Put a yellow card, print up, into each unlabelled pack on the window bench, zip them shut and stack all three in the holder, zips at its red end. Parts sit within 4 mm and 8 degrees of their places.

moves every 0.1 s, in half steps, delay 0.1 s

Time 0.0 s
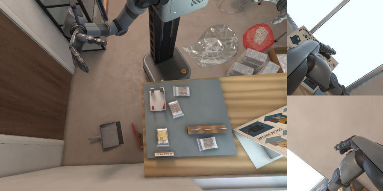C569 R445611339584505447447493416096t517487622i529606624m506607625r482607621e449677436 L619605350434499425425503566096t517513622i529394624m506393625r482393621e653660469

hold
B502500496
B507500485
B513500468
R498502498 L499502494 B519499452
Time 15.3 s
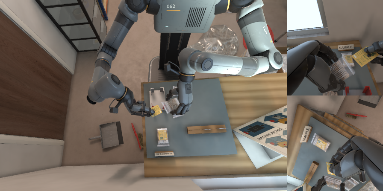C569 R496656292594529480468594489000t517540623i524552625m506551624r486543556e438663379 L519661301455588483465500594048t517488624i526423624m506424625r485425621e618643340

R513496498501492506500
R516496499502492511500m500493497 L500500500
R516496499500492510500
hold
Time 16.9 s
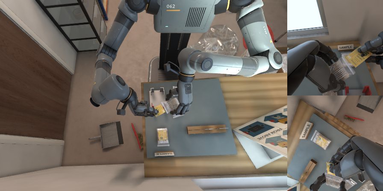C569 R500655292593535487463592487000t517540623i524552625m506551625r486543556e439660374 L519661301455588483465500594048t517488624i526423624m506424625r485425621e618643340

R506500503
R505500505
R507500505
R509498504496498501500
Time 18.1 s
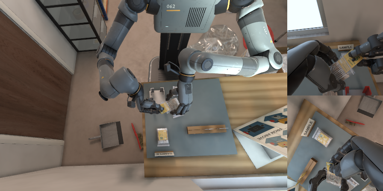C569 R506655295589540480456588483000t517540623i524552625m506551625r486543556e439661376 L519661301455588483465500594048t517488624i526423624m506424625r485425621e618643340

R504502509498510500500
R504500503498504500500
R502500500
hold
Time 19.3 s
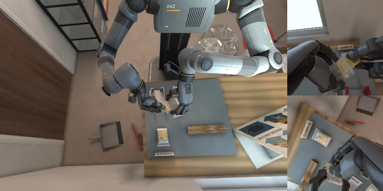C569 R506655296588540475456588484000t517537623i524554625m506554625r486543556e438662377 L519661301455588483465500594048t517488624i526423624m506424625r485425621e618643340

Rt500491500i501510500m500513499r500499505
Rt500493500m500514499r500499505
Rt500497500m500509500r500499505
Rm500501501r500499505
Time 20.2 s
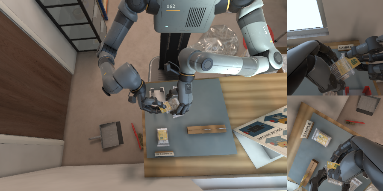C569 R506655296588540475456588484019t517529623i525564625m506565625r487541566e438662377 L519661301455588483465500594048t517488624i526423624m506424625r485425621e618643340

R478490488504488499500e503490486
R479490484513470496500e500470469 L500498500501500496500
R485494485521450496500e490440453 L500496500500500490500e492478488
R487496483525440495500e493420442 L500496498498500487500e489466484
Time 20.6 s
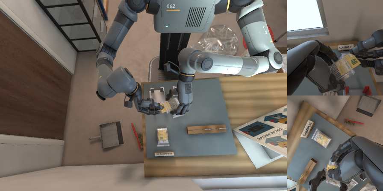C569 R503654295591540487459589483019t517529623i525564625m506565625r487541567e438658374 L519661301456588483465500594048t517488624i526423624m506424625r485425621e618642340

R491496484523440494500e506418438 L500496498498500487500
R494492489519454495500e512432449
R497490495513470496500e513452464 Le497490495
R500494500506484499500e507476483
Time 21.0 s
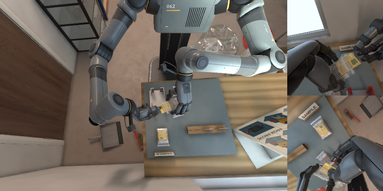C569 R501652293589535531469594484019t517529623i525564625m506565625r487541567e439642362 L519660301463591483466504594048t517488624i526423624m506424625r485425621e616637337

R500498500 Lr500501500
hold
R500500500
hold
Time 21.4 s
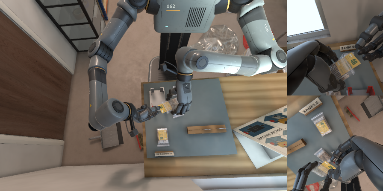C569 R501652293586533538471594484019t517529623i525564625m506565625r487541567e440639359 L519660301463591483466504594048t517488624i526423624m506424625r485425621e616637337

R508500501
R514500503e498494500
R517502505e493490503
R515502507e493494503
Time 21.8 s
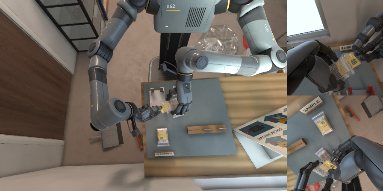C569 R503652293586533538471594484019t517529623i525564625m506565625r487541567e440639359 L519660301463591483466504594048t517488624i526423624m506424625r485425621e616636337

R515502507
R515500507
R515502507
R513504507
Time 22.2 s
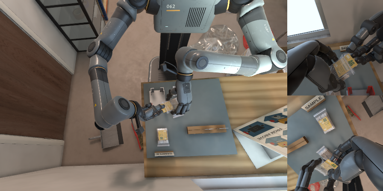C569 R506652295586533538471594484019t517529623i525564625m506565625r487541567e439638359 L519660301463591483466504594048t517488624i526423624m506424625r485425621e616637337

R507502503
hold
hold
R498498500
R494494497
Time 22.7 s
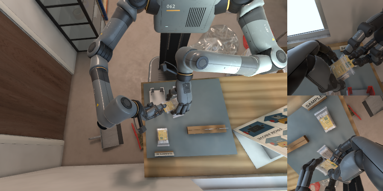C569 R507653295586533538471594484019t517529623i525564625m506565625r487541567e439639360 L519660301463591483466504594048t517488624i526423624m506424625r485425621e616637337

R494492499
R500492500e496488499
R507496503e494486501
R513500507e494488501
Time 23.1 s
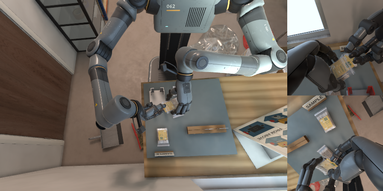C569 R507651295586533538471594484019t517529623i525564625m506565625r487541567e439637359 L519660301463591483466504594048t517488624i526423624m506424625r485425621e616636337

R515504507e498498502
R513504507
R511504506
R509502504
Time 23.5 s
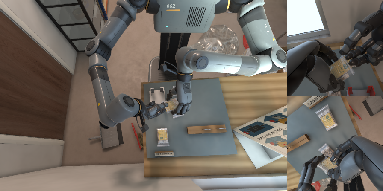C569 R509652296586533538470594484018t517529623i525564625m506563624r487541567e438636360 L519660301463591483466504594048t516488624i526423624m506424625r485425621e616636337

R507502503 L498498500497500504500
Ri500501500 L498500500497500507500
Rm500505502 L498502502496500511500
Rm500506503 L500500502494500511500
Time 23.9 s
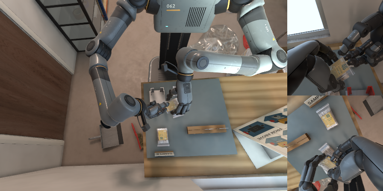C569 R510652297586533538470594484018t517529623i525565625m506563624r487541567e438637360 L519661301459589481465504594048t516488624i526423624m506424625r485425621e618638338

Rm500504502 L500502500
Rm500502501
hold
Rm500501500
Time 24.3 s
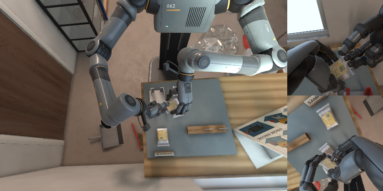C569 R510652297586533538471594484020t517529623i525565625m506566625r487541567e438637360 L519661301457588479465505594048t516488624i526423624m506424625r485425621e619638339

hold
Rm500500499
Lt503480498i499510499m500508498r499494500
Lr499492501
Lr499492501
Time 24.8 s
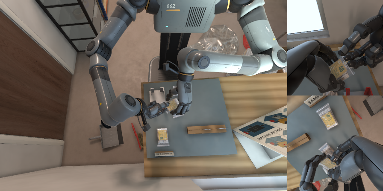C569 R510652297586533538471594484019t517529623i525565625m506565624r487541567e438637360 L519661301457588479465505594048t516488624i526423625m506424625r485422621e619638339

Lt503480497r499492500
Rm500500501 Lr499492500
Lr499492500
Rm500499501 Lr499492499
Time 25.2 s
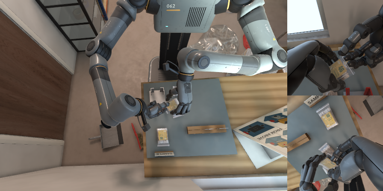C569 R510652297586533538471594484019t517529623i525565625m506565625r487541567e438637360 L519661301457588479465505594048t517487624i526422625m506424625r484411622e619638339

Lr499493499
hold
hold
L500500500498500500500
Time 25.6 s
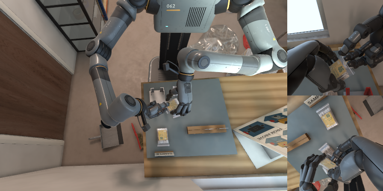C569 R510652297586533538471594484019t517529623i525565625m506564625r487541567e438637360 L519661301457588479465505594048t517487624i526422625m506424625r483403621e619638339

Rm500500499 L500500500494500499500
L500498500493500497500
L500498500494500497500e501484494
L500500500496500499500
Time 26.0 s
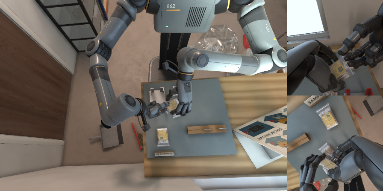C569 R510652297586533538471594484019t517529623i525565625m506564624r487541567e438637360 L519661301458587476466509593048t517487624i526422625m506424625r483403621e619638339

hold
hold
hold
hold
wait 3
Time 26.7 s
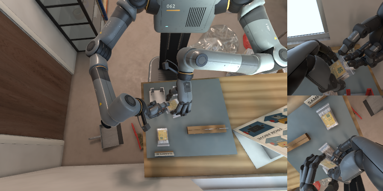C569 R510652297586533538471594484019t517529623i525565625m506564624r487541567e438637360 L519661301458587475466510593048t517487624i526422625m506424625r483403621e619636338

hold
Rm500500501
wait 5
Rm500500499
hold
hold
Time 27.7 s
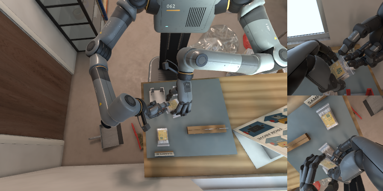C569 R510652297586533538471594484019t517529623i525565625m506565624r487541567e438637360 L519661301458587475466510593048t517487624i526422625m506424625r483403621e619636338

R500500500498500500500 L500500500500500498500
R492498499495500495500 L500496500506500489500e486472487
R483498495496500491500 L498492500512500478500e472448476
R477508492503500482500 L498488498515500472500e466440475
R479518490511500476500 L498488498517498473500e461440478
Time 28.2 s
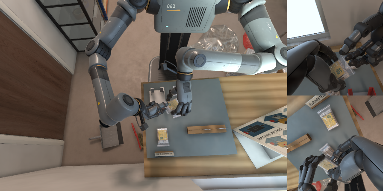C569 R509652296587531537474595482019t517529623i525565625m506565624r487541567e437637361 L519660301465591479466509594048t517487624i526422625m506424625r483403621e616631336

R489530494515500472500 L498488498517498473500e459442482
R498534498515498474500 L498488498515500474500e460446486
R509528504514498478500 L498490498512500478500e467460490
R517518507512500482500 L498492500510500481500e471466492
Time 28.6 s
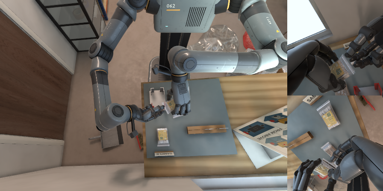C569 R506656295591511540492599491019t517529623i525565625m506565624r487541567e439644362 L519658301484598490467504594048t517487624i526422625m506424625r483403621e608619332

R521508508 L500494500506500489500e482476497
R519504508
R511500506500500500500
hold
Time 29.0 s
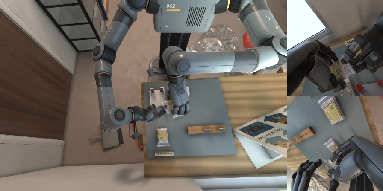C569 R510659296591501540500600496019t517529623i525565625m506565624r487541567e441648363 L519657301493600495468502595048t517487624i526422625m506424625r483403621e604614331

hold
hold
hold
Rt500502500i500497500m500498500 L500500500
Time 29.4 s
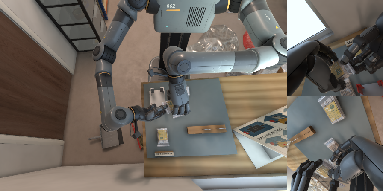C569 R510659297591501540500600496019t517529623i525565625m506565624r487541567e441648363 L519657301493600495468502595048t517487624i526422625m506424625r483403621e604614331

Rt500504500i499495500m500496500
Rt500504500i499495500m500496500
Rt500504500i499494500m500496500
Rt500504500i499494500m500496500
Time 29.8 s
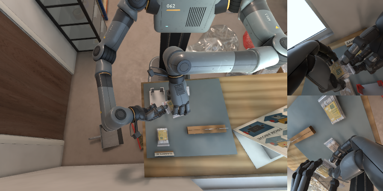C569 R510659297591501540500600496012t517533623i525561625m506561624r487541567e441648363 L519657301492600495468502595048t517487624i526422625m506424625r483403621e604614331

Rt500504500i499494499m500496500
Rt500504500i500500499m500495500
Rt500502499i500497499m500499499
Rt501505498i500495499m500498498r500500498
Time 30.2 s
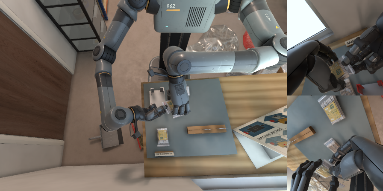C569 R510659296591501540500600496005t517536624i524556625m506558625r487541567e441648363 L519657301492600495468502595048t517487624i526422625m506424625r483403621e604614331

Rr500500497
Rt500506498m500497499
Rt500507498i500495498r500500497
Rt501508498i500494498r500500497
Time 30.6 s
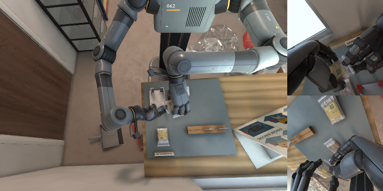C569 R510659296591501540500600496003t517537623i524555625m506557624r487541564e441648363 L519657301492600495468502595048t517487624i526422625m506424625r483403621e604614331

Rt501509497m500497499r500500497
Rt501509497i499493498r500500497
Rt501510497m500496499
Ri499492497r500501498
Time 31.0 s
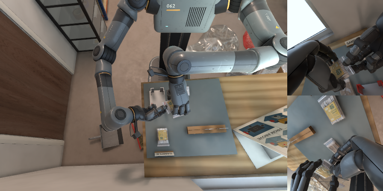C569 R510659296591501540500600496000t517539622i524554625m506556624r487541560e441648363 L519657301492600495468502595048t517487624i526422625m506424625r483403621e604614331

Rt501507498i500494498m500497499
Rt500502499i500498499m500499499r500500501
Rt500499500i500501500m500501500
Rt500499500i500502500m500502500
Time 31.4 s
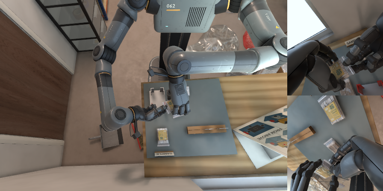C569 R510659296591502540500600496000t517539623i524554625m506556624r487541559e441648363 L519657301492600495468502595048t517487624i526422625m506424625r483403621e604614331

Rt500498500i500502500m500503500
Rt500497500i500502500m500503500
Rt500494500i501507500m500506500r500500501
Rt500490501i501514500m500509501r500499504
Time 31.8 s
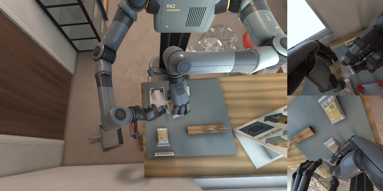C569 R510659296591501540500600496006t517536623i524558625m506560624r487541560e441648363 L519657301492600495468502595048t517487624i526422625m506424625r483403621e604614331

Ri501514499m500507501r500499505
Rt500494500i501506499r500500504
Rt500497500i500499500r500500503
hold
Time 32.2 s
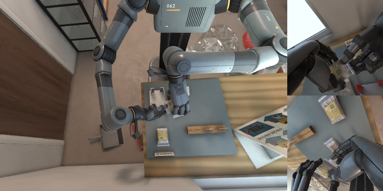C569 R510659297591501540500600496026t517527623i526571624m506567625r487540565e441648363 L519657301492600495468502595048t517487624i526422625m506424625r483403621e604614331

hold
hold
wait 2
R498500498 L500500502500498500500
R485500493 L501502514500484500500e486478499
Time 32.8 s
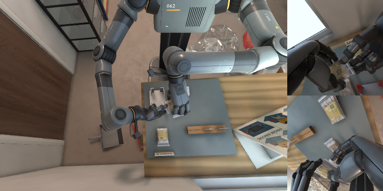C569 R510659296591501540500600496026t517526623i525568625m506567625r487540566e441648363 L519657301492600495468502595048t517487624i526422625m506424625r483403621e604614331

R472498487498498502500e499490494 L501502529500468500500e468460498
R464498477488492512500 L496502534500454500500e447450498
R467498471476486522500 L491504537500444500500e437450500
R477504469466482528500 L491506535500440498500e430454505
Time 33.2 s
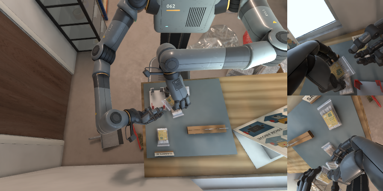C569 R504659293590509544495599490026t517526623i525568625m506567625r487540566e441645361 L519658307494600494444502583048t517487624i526422625m506424625r483403621e598607331

R488502467462480529500 L492504531502440500500e431458509
R496504469458480529500 L491506529502440500500e436458514
R500506469457482524500 L491508529500440500500e438464517
R502508470456482520500 L490508531500442500500e442472518
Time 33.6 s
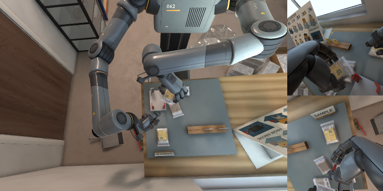C569 R501661286578540549479589460026t517526623i525568625m506567625r487540566e442636357 L517660314498600493414501550048t517487624i526422625m506424625r483403621e583598332

R504508470458482517500 L488514530502442500500e450480517
R505508474465486512500 L491520527502448502500e456482516
R504508478476490508500 L492522521500458502500e469490513
R502506488487496504500 L496514511500476500500e480494508
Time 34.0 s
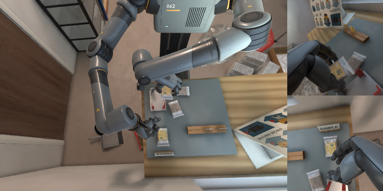C569 R502663280567561543476572435026t517526623i525568625m506567625r487540566e441634356 L515663320500600493401501512048t517487624i526422625m506424625r483403621e572592336

L499506504e493500503
hold
hold
L500498502493502505500e503482505
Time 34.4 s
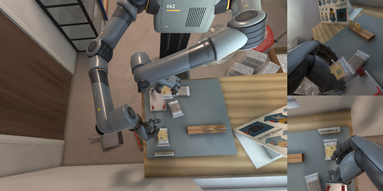C569 R502664279566563541476569432026t517526623i525568625m506567625r487540566e441634356 L514665321501600494400501505048t517487624i526422625m506424625r483403621e569592337

L501498504484502509500e506464509
L503496507475500512500
L503498507471500515500
L505500507469500514500
